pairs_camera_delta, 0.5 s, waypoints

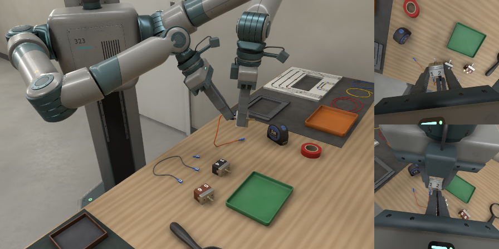R 120 -30 894, 59 74 33, -17 51 -84, 4. L 159 -21 900, -3 86 51, -17 50 -85, 44. Camera 608, -4 -86 -51

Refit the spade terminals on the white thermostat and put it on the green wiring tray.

R: position x=+10 y=+0 z=-2 rotation rx=-0.7 ry=+2.1 rz=-3.6 grip=-4 | L: position x=-8 y=-1 z=+2 rotation rx=+0.4 ry=-0.2 rz=+1.5 grip=-10
